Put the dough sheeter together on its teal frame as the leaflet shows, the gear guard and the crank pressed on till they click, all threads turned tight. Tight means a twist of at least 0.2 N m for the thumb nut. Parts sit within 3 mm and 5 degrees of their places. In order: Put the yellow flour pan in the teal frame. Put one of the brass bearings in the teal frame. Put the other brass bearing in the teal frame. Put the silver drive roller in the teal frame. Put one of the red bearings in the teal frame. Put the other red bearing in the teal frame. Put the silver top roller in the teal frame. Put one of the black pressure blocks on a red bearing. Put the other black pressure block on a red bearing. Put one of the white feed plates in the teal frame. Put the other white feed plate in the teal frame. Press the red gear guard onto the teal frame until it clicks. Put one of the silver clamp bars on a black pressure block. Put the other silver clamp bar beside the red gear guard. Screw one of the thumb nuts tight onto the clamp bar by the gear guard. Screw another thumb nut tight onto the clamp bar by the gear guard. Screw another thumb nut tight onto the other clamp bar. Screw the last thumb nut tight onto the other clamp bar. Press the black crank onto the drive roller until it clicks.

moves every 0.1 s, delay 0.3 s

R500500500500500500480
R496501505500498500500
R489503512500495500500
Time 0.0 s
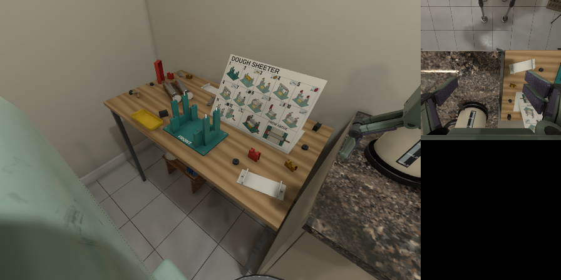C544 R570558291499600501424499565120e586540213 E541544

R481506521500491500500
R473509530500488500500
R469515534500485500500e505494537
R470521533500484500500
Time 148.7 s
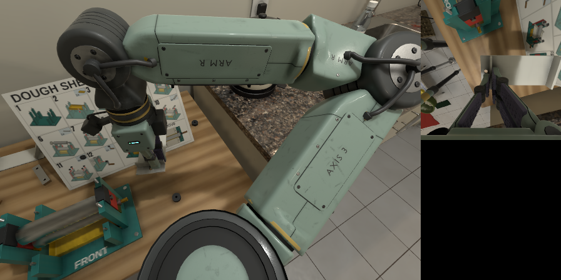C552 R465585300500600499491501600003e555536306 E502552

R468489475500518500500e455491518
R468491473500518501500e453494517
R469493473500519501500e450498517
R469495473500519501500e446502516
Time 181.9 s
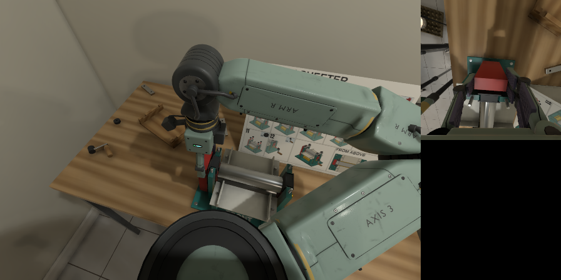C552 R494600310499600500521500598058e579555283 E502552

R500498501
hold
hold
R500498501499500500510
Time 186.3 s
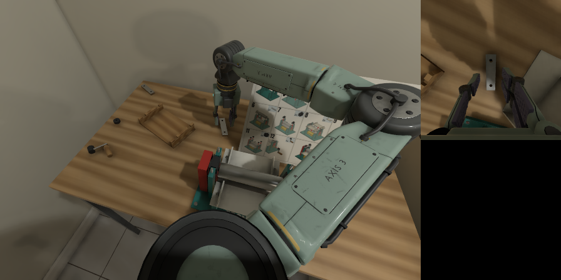C552 R511625369499600499600501510044e569554299 E502552

R500503500500500500500
R500502500
hold
hold
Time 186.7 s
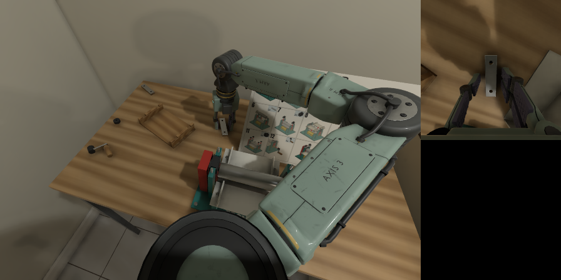C552 R511630369500600500600500510039e569556300 E502552

hold
hold
hold
R500490499
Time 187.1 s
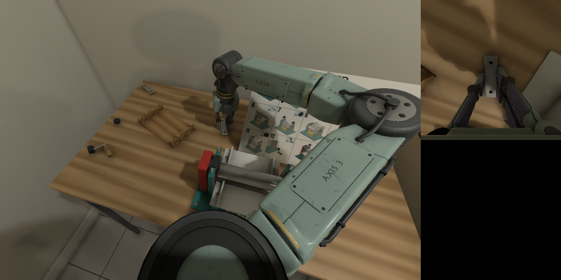C552 R511630369500600500600500510022e569557300 E502552

R500478496
R499466488500502500500
R498458478500504500500
R500457471500504500500
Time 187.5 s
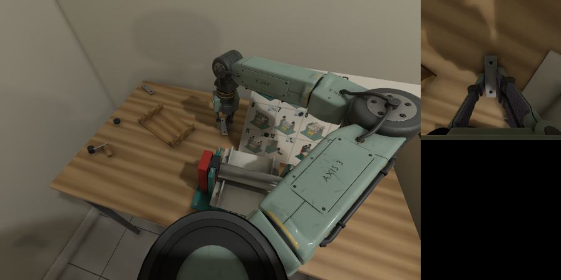C552 R511629368500600500600500510021e569556300 E502552

R504461467499505500500e511488475
R509463465499506500500e515498472
R514466464499506500500e515495467
R518469461499506500500
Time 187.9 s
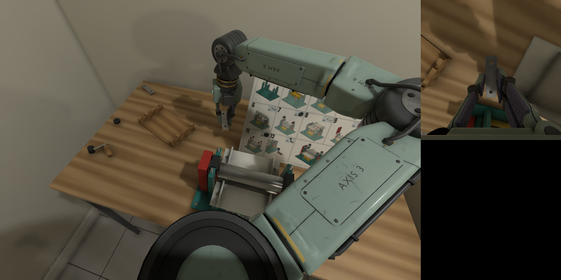C552 R511612360500600501600500505021e571546292 E502552

R519472460499506500500
R521474459499506500500
R523477459498507500500
R524479458498507500500
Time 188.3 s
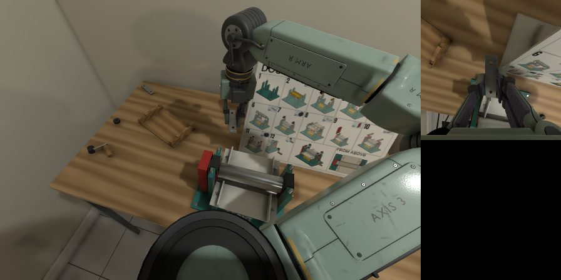C552 R517597344500600501600500496021e577543277 E502552

R524481458499507500500
R524483458499507500500e502500447
R525485457499507500500e498501446
R526488455499507500500e497507444
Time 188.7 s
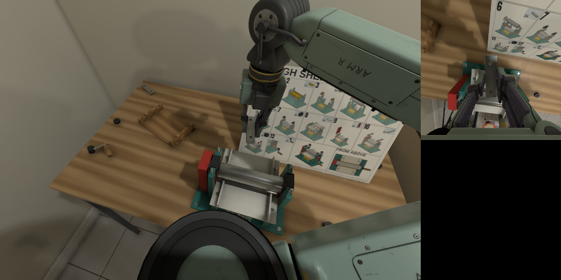C552 R527586326500600501599500486021e581541255 E502552

R525493457499506500500e495512447
R520504465499504500500e492510455
R515513474e489505461
R508514486499501500500e490498474
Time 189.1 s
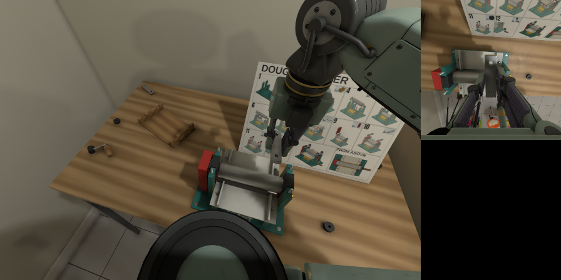C552 R537580307500600501597500476021e581543231 E502552

R504511494e492495486
R501507498e496497494
R500504499
hold
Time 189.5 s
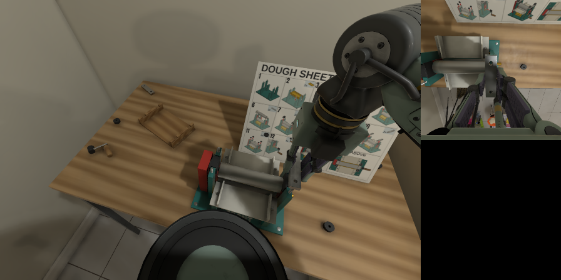C552 R544584295500600500596500472021e577545214 E502552

hold
hold
hold
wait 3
R501505500
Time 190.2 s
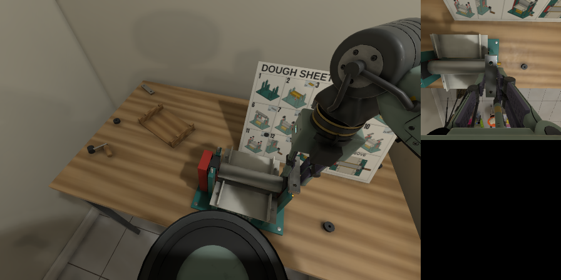C552 R544586294500600500596500472021e576544212 E502552

R502509499501500501500
R501511499
R500510499501500500500
R500510500
R500508500
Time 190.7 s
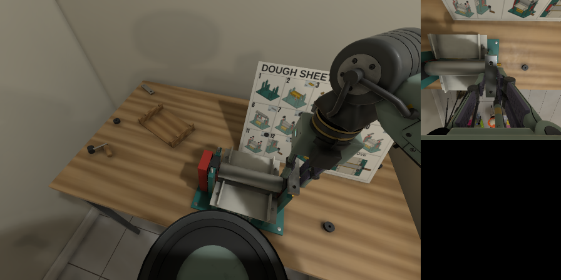C552 R545588294499600501596501472021e577546212 E502552

R500505500
hold
hold
R500501500500500500510
